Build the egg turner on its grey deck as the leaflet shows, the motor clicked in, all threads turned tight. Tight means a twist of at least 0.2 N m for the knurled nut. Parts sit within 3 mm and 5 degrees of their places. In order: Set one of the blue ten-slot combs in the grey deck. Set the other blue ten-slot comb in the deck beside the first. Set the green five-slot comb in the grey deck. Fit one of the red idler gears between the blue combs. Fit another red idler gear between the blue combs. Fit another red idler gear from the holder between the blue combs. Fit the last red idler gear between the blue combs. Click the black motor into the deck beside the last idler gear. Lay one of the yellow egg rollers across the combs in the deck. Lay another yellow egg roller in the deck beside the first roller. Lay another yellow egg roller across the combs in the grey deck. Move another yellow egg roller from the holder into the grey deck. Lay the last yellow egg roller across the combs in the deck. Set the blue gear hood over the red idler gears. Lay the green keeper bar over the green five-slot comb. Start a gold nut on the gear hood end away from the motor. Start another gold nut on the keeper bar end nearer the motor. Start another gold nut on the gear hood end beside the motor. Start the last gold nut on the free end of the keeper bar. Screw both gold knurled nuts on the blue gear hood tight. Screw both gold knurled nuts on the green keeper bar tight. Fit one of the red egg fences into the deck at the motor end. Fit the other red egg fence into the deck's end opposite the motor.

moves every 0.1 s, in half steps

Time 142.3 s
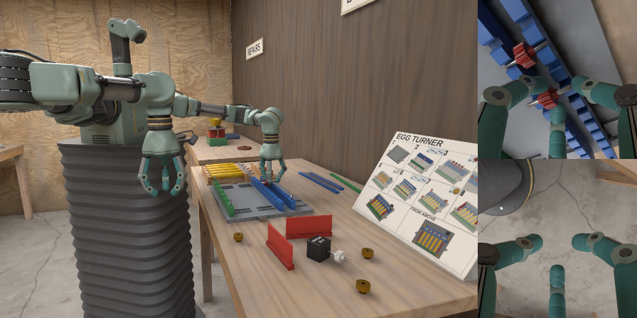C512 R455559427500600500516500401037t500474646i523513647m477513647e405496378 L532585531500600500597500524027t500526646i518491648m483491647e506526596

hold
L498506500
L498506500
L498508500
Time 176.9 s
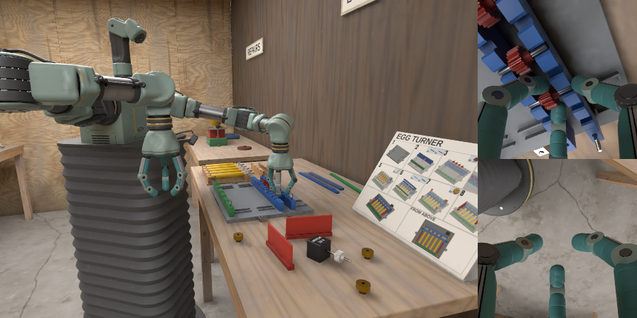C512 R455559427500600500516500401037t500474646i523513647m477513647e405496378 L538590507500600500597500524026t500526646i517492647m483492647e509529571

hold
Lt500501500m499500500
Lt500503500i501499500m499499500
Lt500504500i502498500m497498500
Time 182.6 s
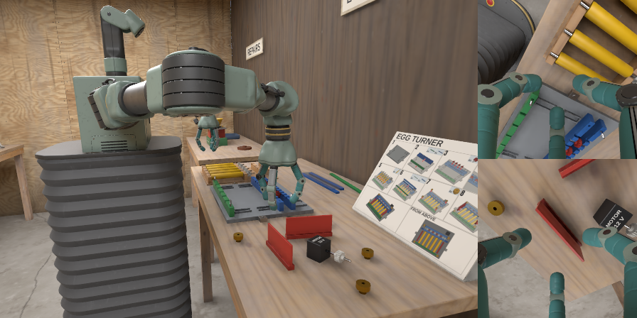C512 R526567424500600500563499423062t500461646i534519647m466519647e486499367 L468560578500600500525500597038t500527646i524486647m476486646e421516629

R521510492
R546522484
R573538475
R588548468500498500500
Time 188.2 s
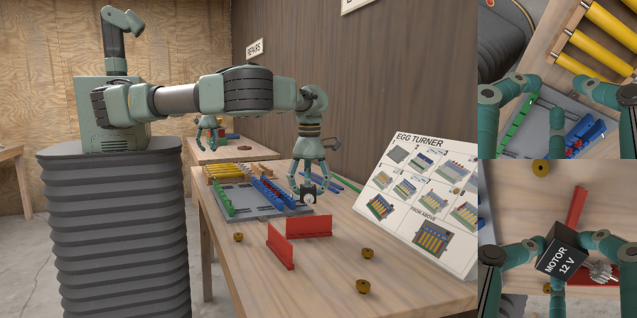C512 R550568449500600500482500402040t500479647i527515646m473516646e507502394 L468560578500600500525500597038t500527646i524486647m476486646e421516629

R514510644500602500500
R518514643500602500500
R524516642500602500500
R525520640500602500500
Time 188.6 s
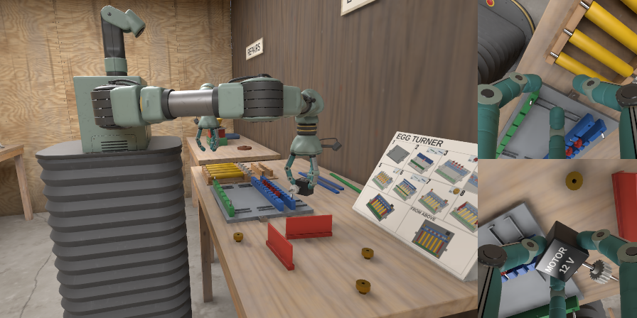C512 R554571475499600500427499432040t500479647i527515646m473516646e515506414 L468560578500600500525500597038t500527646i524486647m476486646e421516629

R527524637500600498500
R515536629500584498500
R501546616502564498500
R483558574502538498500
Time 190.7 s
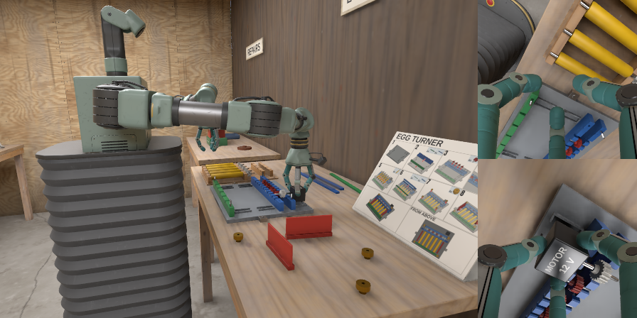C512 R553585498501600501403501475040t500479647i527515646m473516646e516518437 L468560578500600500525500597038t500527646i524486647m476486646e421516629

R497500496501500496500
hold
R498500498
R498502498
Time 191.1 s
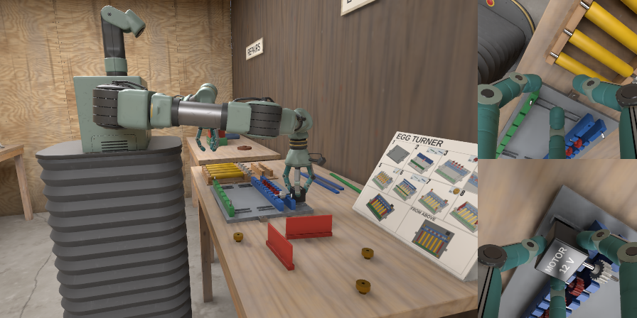C512 R553585497503600501403503475040t500479647i527515646m473516646e516519436 L468560578500600500525500597038t500527646i524486647m476486646e421516629

R498506498
R498508498
R498510498
R498512498
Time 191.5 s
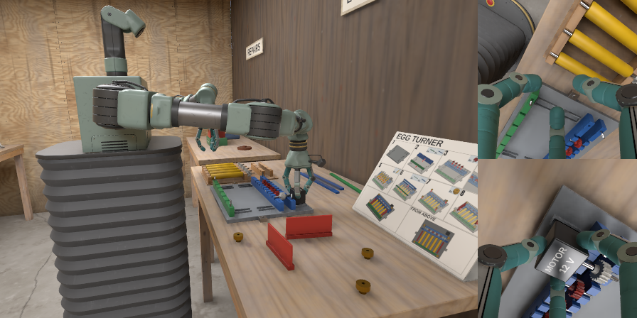C512 R553587497503600501403503475040t500479647i527515646m473516646e516519436 L468560578500600500525500597038t500527646i524486647m476486646e421516629

R498512498
R498510498
hold
Rt500500499i495498501m504497500
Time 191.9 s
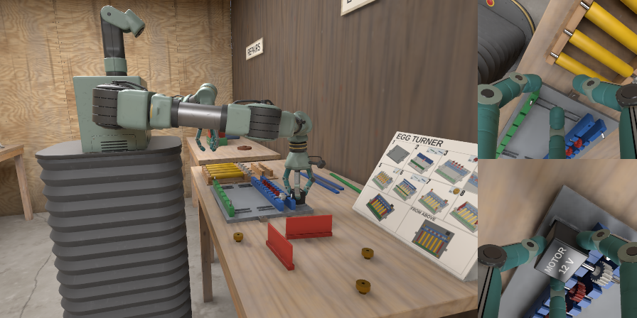C512 R553588498503600501403504475040t500479647i527515646m473516646e516520436 L467560578500600500525500597038t500527646i524486647m476486646e421516629

Ri492497502m505496501
Rt500502498i490497502m507495501
Rt500504498i486496500m511495500
R496498499t500507497i483497497m514496498
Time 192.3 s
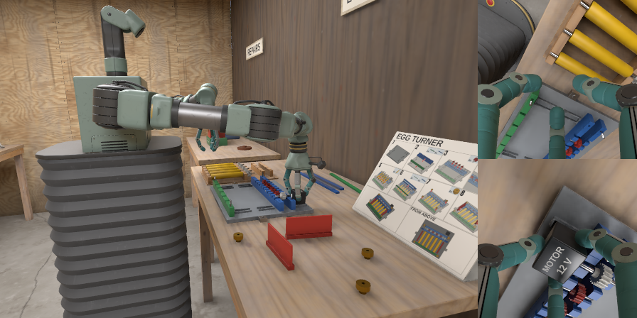C512 R553588498503600501403503475041t500476647i528514649m472513648e516520437 L468560578500600500525500597038t500527646i524486647m476486646e421516629

R496492499t500509497i482497493m516497496
R498484498
R498476498
R500472498t500501500i496498495m505501495
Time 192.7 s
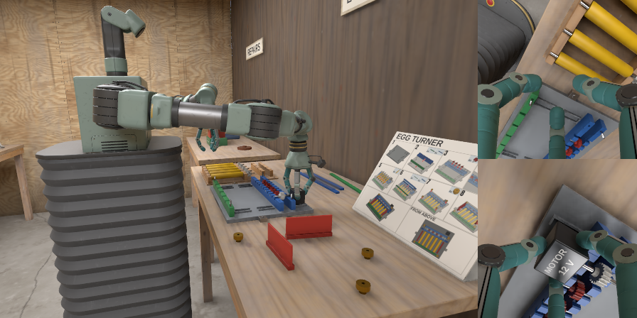C512 R553587498503600501403503475040t500479646i527516649m472514649e516519436 L468560578500600500525500597038t500527646i524486647m476486646e421516629

Rt500501501i496497495m506502495
R498488498i495496494m506503494
Rt500502501i491495494m510500494
Rt500503500i487494495m513497495
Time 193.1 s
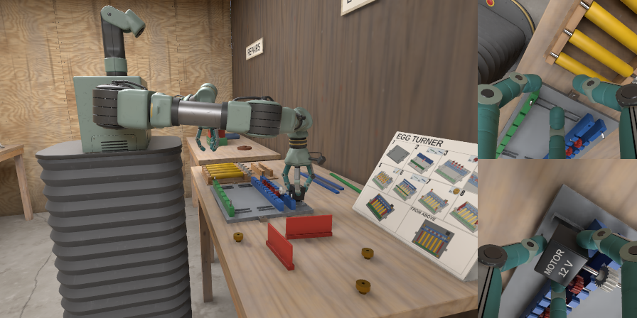C512 R553584498503600501403503475041t500479648i528514645m473518645e516518436 L468560578500600500525500597038t500527646i524486647m476486646e421516629

Rt500503499i484495497m515493497
R498498498502502498500
R497504496504506491500
R497510496507510484500t500501498i494502502m504496502
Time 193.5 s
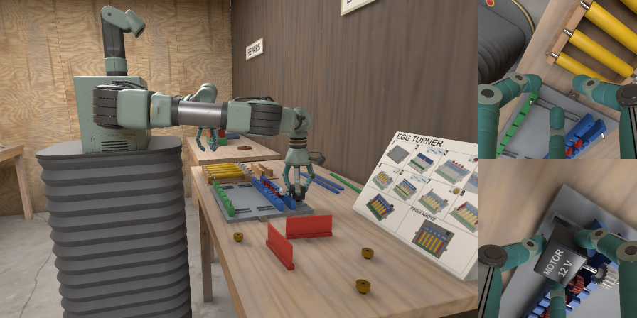C512 R553584498504600502403505476040t500478648i528513646m473516646e516518435 L468560578500600500525500597038t500527646i524486647m476486646e421516629

R497512496509510482500t500502497i491503502m507494502
R497508496509508484500t500503496i489504501m510493501
R498504498t500504496i486501498m514492497
Ri485497494m518494493
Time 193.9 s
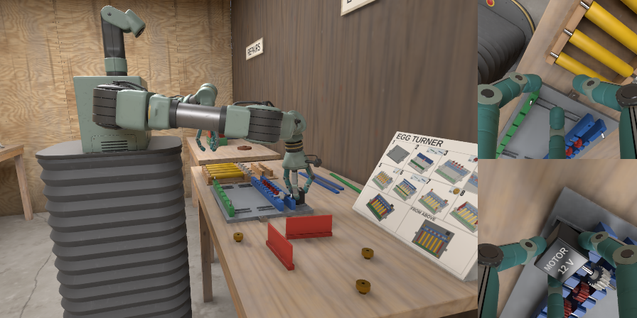C512 R553586497513599506403514481041t500478645i526519650m471513650e516521430 L468560578500600500525500597038t500527646i524486647m476486646e421516629

Rt500505499i486493493m517498493
hold
hold
hold
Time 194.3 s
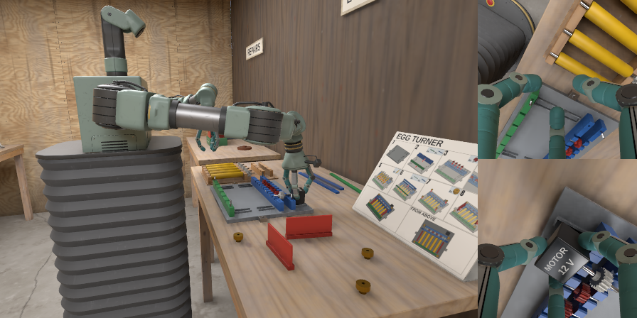C512 R553587497514599506403515482040t500479645i527518648m473514648e516521430 L468560578500600500525500597038t500527646i524486647m476486646e421516629

R498494498500484498500
R498492500500470498500
R498494500502470498500
R498500500
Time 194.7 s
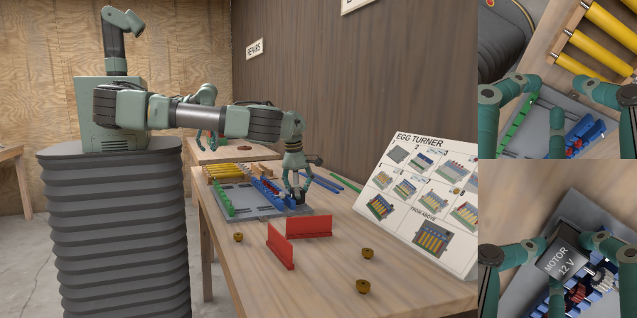C512 R553586498514599508406516471040t500479645i527518648m473514648e516521429 L468560578500600500525500597038t500527646i524486647m476486646e421516629

R498504498
R498508498
R500512498
R500514498
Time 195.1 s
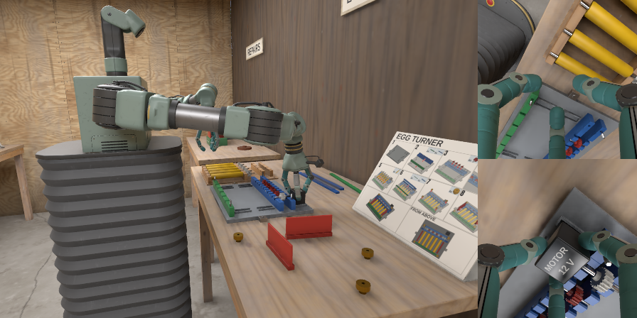C512 R553587498514599509407516468040t500479645i527518648m473514648e516522429 L468560578500600500525500597038t500527646i524486647m476486646e421516629

R498510498
Rt500500502i496494498m505500497
Ri493491497m507500496
Rt500502502i491489496m510501494
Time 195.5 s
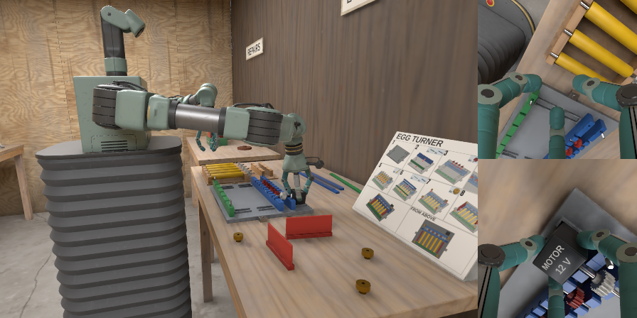C512 R553588498514599509407516468041t500477648i528515647m472514647e516522429 L467560578500600500525500597038t500527646i524486647m476486646e421516629

Rt500505500i487490495m513501494
Rt500508498i485492495m515502495
R498496498t500509495i482494495m518503497
R498490498
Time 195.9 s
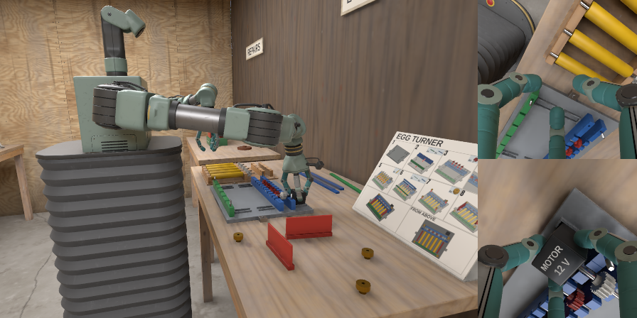C512 R553589498514599509407516468039t500478648i527513647m473514645e516522429 L468560578500600500525500597038t500527646i524486647m476486646e421516629

R497480496t500501498i496502500m504500502
R497472496t500501498i494502500m506498502
R498470498t500500498i491501498m509496501
Ri488500496m513494498
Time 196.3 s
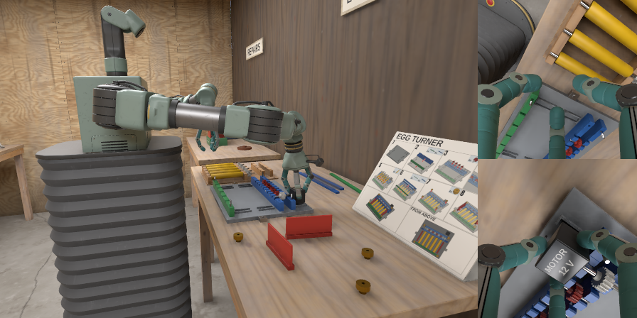C512 R553586498514599509407516468041t500479646i528516648m472516649e516520429 L468560578500600500525500597038t500527646i524486647m476486646e421516629

Ri486497495m516493495
Rt500501501i484495494m517494493
hold
hold
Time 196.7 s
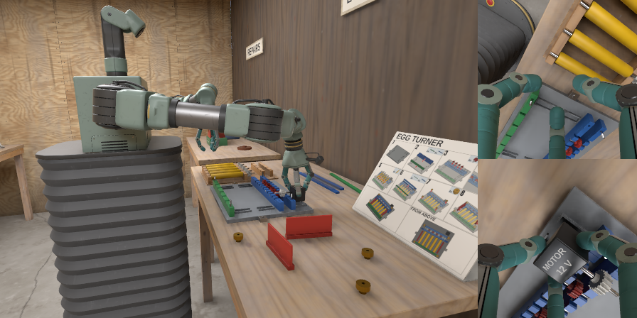C512 R553584498514599509407516468040t500478647i527516647m472513649e516520429 L468560578500600500525500597038t500527646i524486647m476486646e421516629

R499500496504498497500
R499504496507498495500
R497506496509498492500
R497504496507498495500
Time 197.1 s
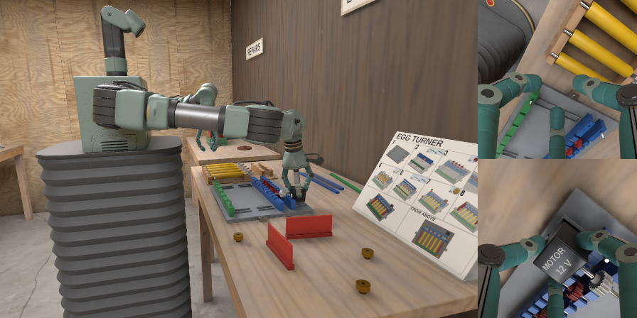C512 R553585498516598511407519468040t500478647i527516647m472513648e516521427 L468560578500600500525500597038t500527646i524486647m476486646e421516629

R498502498506498497500
R498500498
hold
hold
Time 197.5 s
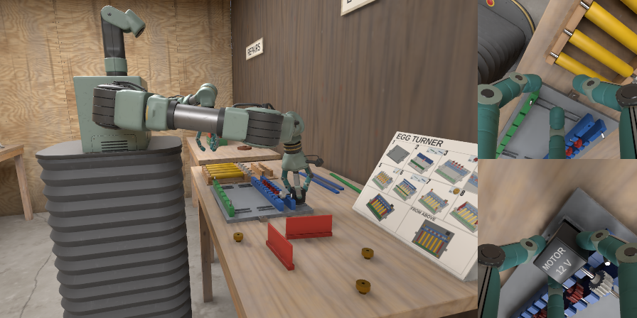C512 R553586498517598514408521467040t500478647i527516647m472513648e515522425 L468560578500600500525500597038t500527646i524486647m476486646e421516629

R498496498501502496500
R496496499501502494500
R496496499501502492500
R496496499
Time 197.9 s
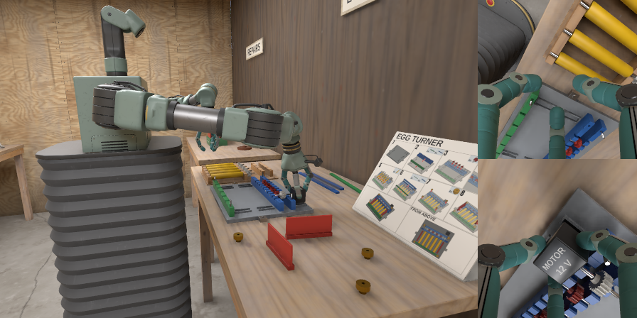C512 R553586498520597514408523468040t500478647i527516647m472513648e515522424 L468560578500600500525500597038t500527646i524486647m476486646e421516629

hold
R498498498
R498502498
R498504498
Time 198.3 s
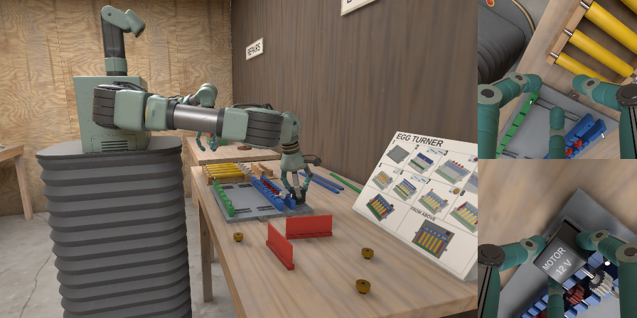C512 R553586498521597514408525468040t500478647i527516647m472513648e515522424 L468560578500600500525500597038t500527646i524486647m476486646e421516629

R498508498
R498508498
R498512500
R498512500
